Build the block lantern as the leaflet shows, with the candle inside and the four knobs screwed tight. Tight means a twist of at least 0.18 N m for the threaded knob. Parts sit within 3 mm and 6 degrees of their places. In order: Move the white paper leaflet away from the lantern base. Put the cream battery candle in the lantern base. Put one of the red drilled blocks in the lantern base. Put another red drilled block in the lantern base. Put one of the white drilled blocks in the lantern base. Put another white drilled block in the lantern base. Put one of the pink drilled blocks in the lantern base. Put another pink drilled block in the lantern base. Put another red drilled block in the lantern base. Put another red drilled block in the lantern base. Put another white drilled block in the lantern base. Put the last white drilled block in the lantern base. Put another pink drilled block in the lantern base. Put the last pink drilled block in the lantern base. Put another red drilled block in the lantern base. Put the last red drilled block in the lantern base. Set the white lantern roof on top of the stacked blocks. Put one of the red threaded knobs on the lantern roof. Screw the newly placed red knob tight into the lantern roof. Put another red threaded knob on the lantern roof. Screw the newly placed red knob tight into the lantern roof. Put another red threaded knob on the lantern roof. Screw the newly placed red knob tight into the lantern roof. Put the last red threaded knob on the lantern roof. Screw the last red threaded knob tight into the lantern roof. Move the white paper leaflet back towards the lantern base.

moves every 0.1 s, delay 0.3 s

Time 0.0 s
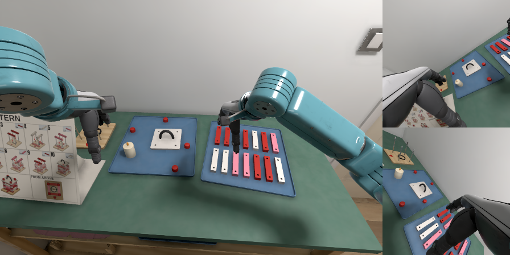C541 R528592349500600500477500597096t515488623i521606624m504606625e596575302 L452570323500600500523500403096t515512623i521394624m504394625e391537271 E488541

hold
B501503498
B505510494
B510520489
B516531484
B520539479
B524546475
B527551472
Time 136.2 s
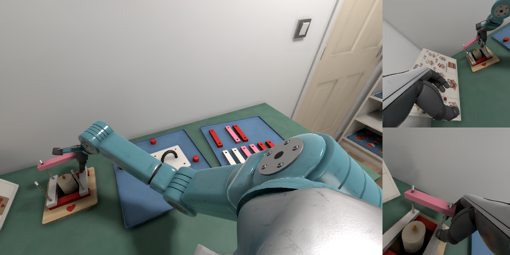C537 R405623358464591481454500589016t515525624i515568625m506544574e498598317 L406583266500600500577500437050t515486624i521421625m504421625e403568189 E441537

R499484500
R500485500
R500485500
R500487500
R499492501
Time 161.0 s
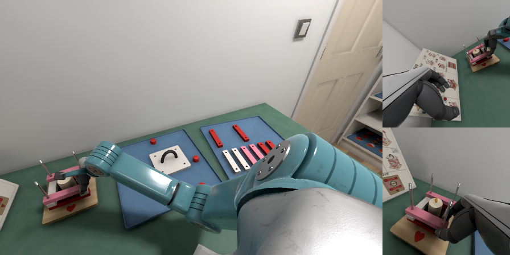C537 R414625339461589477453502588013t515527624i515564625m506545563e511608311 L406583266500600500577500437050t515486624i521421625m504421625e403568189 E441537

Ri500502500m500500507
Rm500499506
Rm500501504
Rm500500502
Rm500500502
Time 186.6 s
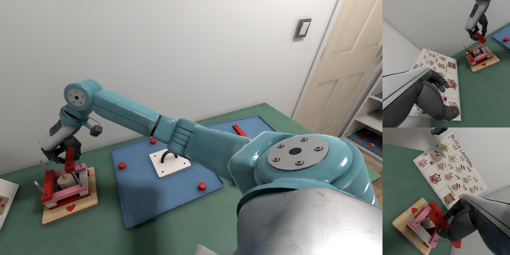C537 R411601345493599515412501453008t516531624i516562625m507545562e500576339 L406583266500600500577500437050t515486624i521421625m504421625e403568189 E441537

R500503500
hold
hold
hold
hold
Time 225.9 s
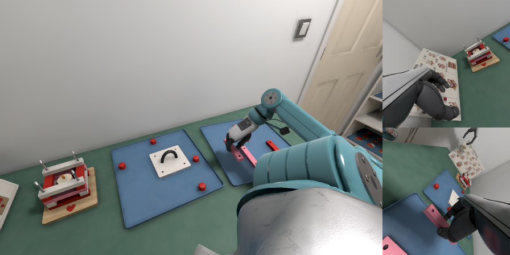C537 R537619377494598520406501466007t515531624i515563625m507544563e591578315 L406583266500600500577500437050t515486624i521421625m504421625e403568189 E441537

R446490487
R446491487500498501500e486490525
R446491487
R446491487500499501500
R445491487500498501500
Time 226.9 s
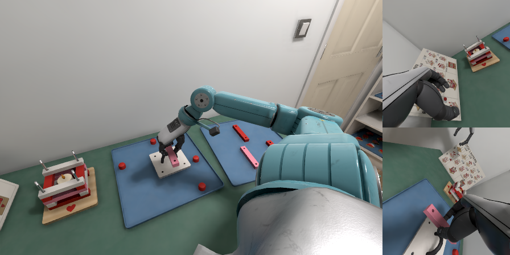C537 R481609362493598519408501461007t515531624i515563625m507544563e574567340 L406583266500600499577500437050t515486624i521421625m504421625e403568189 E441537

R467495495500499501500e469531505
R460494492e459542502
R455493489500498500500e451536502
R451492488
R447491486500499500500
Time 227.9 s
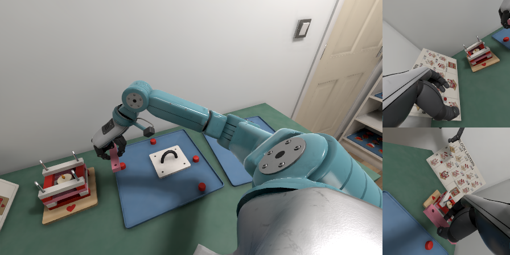C537 R438603351491598519410500457007t515531624i515563625m507544563e532578348 L406583266500600499577500437050t515486624i521421625m504421625e403568189 E441537

R449493487
R451495488501499501500
R454498489
R458501489
R464503491500500501500
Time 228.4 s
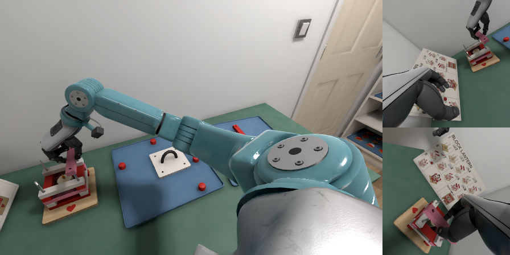C537 R412599344492598518411501455007t515531624i515563625m507544563e503576341 L405583266500600499577500437050t515486624i521421625m504421625e403568189 E441537

R470503493
R480503496
R491502498
R498501500
hold
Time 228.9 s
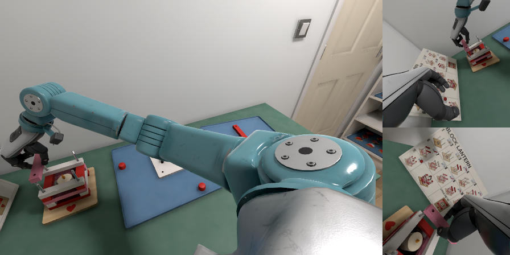C537 R390599338491598519411501454007t515531624i515563625m507544563e483568331 L405583266500600500577500437050t515486624i521421625m504421625e403568189 E441537

hold
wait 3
R500504500500500501500
R499507500
R499508500
R499506500
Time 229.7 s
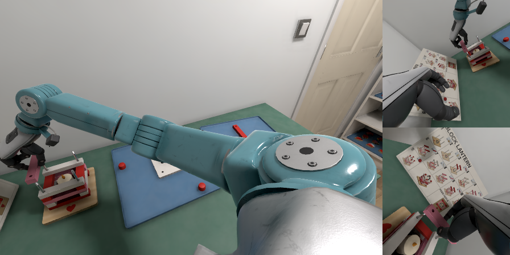C537 R389600338491598519411500454007t515531624i515563625m507544563e482567330 L405583266500600500577500437050t515486624i521421625m504421625e403568189 E441537

R500506500
R500505500
R500504500
hold
hold
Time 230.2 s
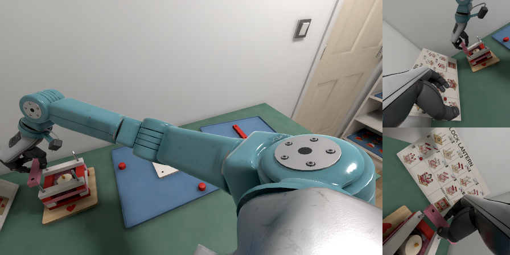C537 R389603338490598519411500454007t515531624i515563625m507544563e482569329 L405583266500600500577500437050t515486624i521421625m504421625e403568189 E441537

hold
hold
R500508500
R500517500
R500521500
R500518500
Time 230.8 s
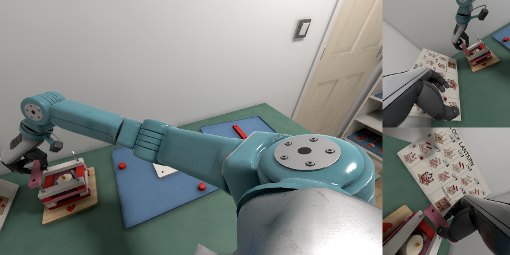C537 R389604338490598519411500454007t515531624i515563625m507544563e482570329 L405583266500600500577500437050t515486624i521421625m504421625e403568189 E441537

R500514500
R500509500t501511497i502489497m500501500
R500504500t500504499i500496499
Rt500499500i500501500m500499500
Rt500499500i500501500m500499500
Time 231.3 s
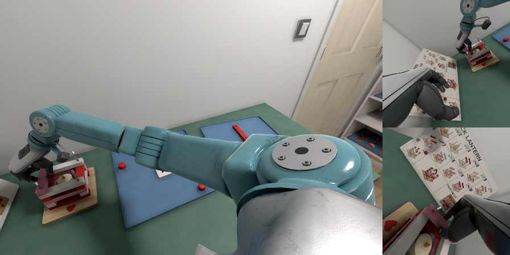C537 R389613338490598519411500454007t515531624i515563625m507544563e483573328 L405583266500600500577500437050t515486624i521421625m504421625e403568189 E441537

Rt500498500i500502500
Rt500498500i500502500
Rt500498500
Rm500500501
Rt500498500i500501500m500500506
Ri500501500m500501507
Rm500502506
Rm500500505
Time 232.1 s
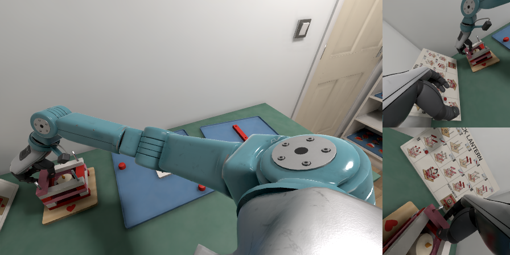C537 R389614338490598519411500454012t515528624i515566625m507544563e483573327 L405583266500600500577500437050t515486624i521421625m504421625e403568189 E441537

Rm500499504
Rm500499504
hold
R500498500
R500487500
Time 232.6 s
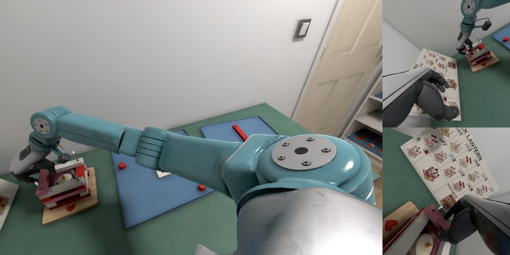C537 R389614338490598519411500454014t514526624i515568625m507543573e483573327 L405583266500600500577500437050t515486624i521421625m504421625e403568189 E441537

R501474500
R504464501
R510462503
R526474508499501500500
R542490512498501499500
R551500514498501498500
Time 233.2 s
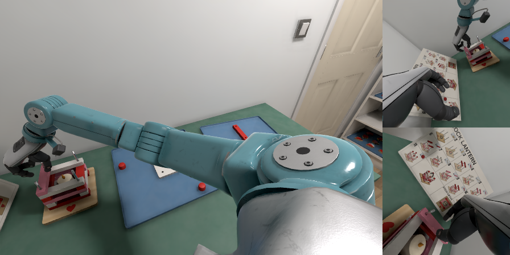C537 R389605338490598519411500454014t514526624i515567625m507544574e483570329 L405583266500600500577500437050t515486624i521421625m504421625e403568189 E441537

R553502513498501499500
R553503513497501499500
R553503514497501498500
R553503514498501498500e550502516
R553503513498502499500
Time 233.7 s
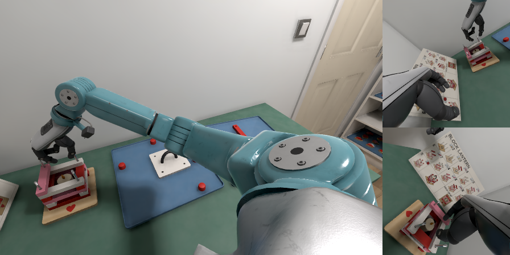C537 R410598344491598517410499456014t515526624i515567625m507544574e501576340 L405583266500600500577500437050t515486624i521421625m504421625e403568189 E441537

R553503514497502499500
R553504514
R553505514498501498500
R553506514498501498500
R552507514497501499500
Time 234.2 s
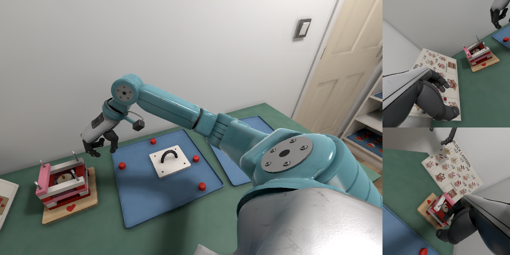C537 R435599350492599515409499458014t515526624i515567625m507544574e528577348 L406583266500600500577500437050t515486624i521421625m504421625e403568189 E441537

R551507514497502499500
R546506512
R539506509e534485490
R538507509498500498500e524511484
R544510511498501498500e523526477
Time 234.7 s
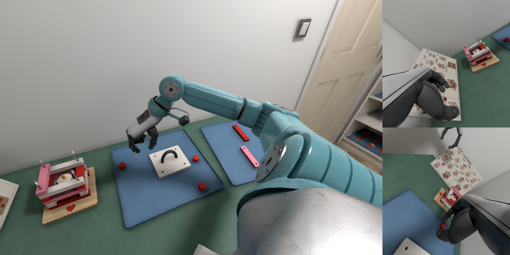C537 R466602358494599510408499461014t515526624i515567625m507544574e557567348 L406583266500600500577500437050t515486624i521421625m504421625e403568189 E441537

R550512514498502498500
R553513514498502498500
R553514513498502498500
R552515513498502498500
R552516513498502498500
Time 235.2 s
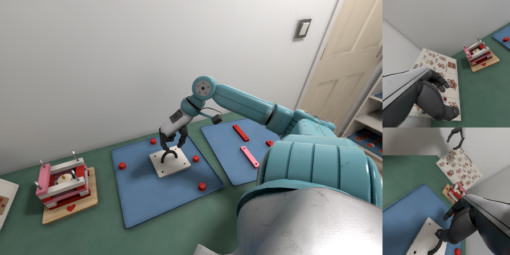C537 R488606365495600508407499462014t514526624i515567625m507544574e572572339 L406583266500600500577500437050t515486624i521421625m504421625e403568189 E441537

R552517513498501498500
R551517512498501498500e513501486
R551517512498502498500e513497489
R551517513498502498500e510497491
R551518513498501498500e506497494
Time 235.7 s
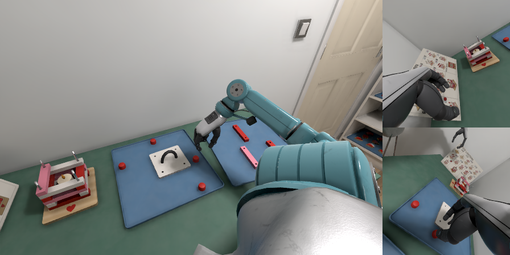C537 R513612371496600506406499465014t515526624i515567625m507544574e581579327 L405583266500600500577500437050t515486624i521421625m504421625e403568189 E441537

R551518512498501499500
R550517512498502499500
R547516511498502498500
R537513509498501498500
R526510505
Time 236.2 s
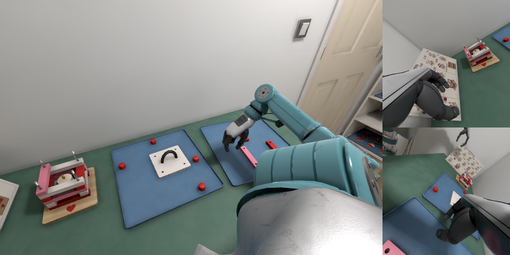C537 R542621379498600502406499467014t514526624i515567625m507544574e586577323 L405583266500600500577500437050t515486624i521421625m504421625e403568189 E441537

R513505502
hold
R500501500
hold
hold
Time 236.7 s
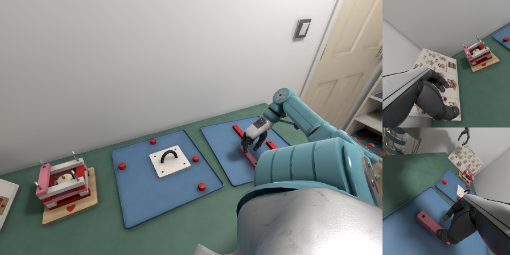C537 R559626383499600500405499469014t515526624i515567625m507544574e586575325 L405583266500600500577500437050t515486624i521421625m504421625e403568189 E441537

hold
R500510499
R501519498499501499500
R501521498
R501516499500500500500
R500509500
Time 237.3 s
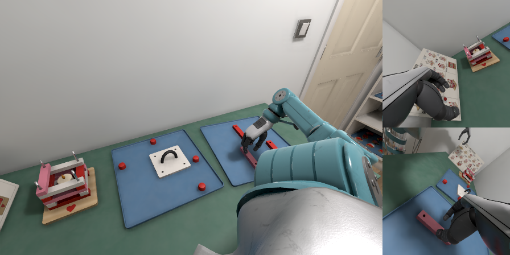C537 R559628383500600500405500469014t514526624i515567625m507544574e585576325 L405583266500600500577500437050t515486624i521421625m504421625e403568189 E441537

hold
hold
Rt501502500i500498500
Rt501504500i500496500
hold
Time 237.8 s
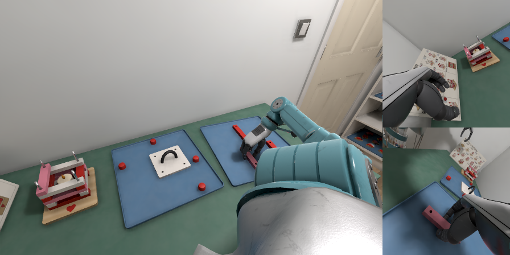C537 R560635383500600500405500469014t515526624i515567625m507544574e584578325 L405583266500600500577500437050t515486624i521421625m504421625e403568189 E441537

Rt500503500i500495500
Rt500503500i500497500
Rt500503499i501495498
Rt501509498i502490497m500500497
Rt501514496i502485495
Ri502487496m500500497
Rt501515496i502486496m500500497
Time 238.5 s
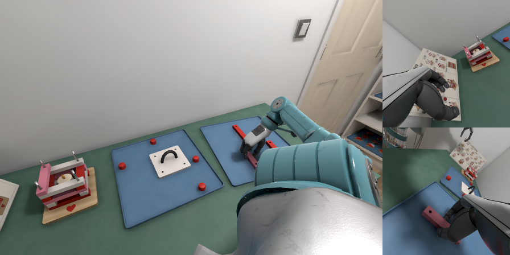C537 R560635383500600500405500469009t515530624i515563625m507544574e584578325 L405583266500600500577500437050t515486624i521421625m504421625e403568189 E441537

Rm500500497
Rm500500497
Rm500500497
hold
Rm500500497
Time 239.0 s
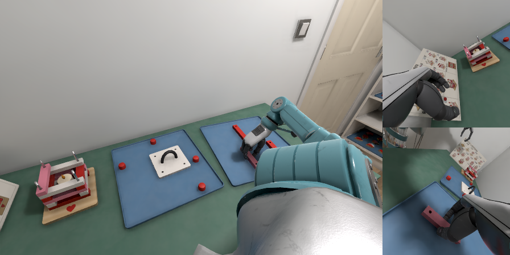C537 R560635383500600500405500469008t515531624i516562625m507544569e584578325 L405583266500600500577500437050t515486624i521421625m504421625e403568189 E441537

hold
Rm500500497
R500498500
R499488500
R496477499t502515495m500501499
R483474496
R468476493500499500500
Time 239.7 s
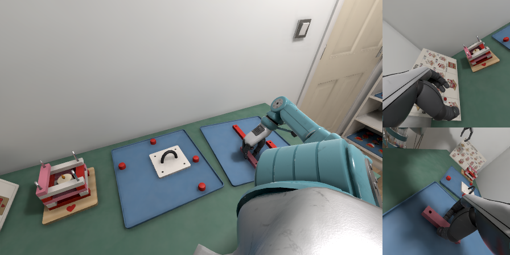C537 R560634383500600500405500469008t515531624i516562625m507544564e584578325 L405583266500600500577500437050t515486624i521421625m504421625e403568189 E441537

R457481491500498500500e501500499
R452486490
R449489489499498501500
R448489489
R448489489500498501500
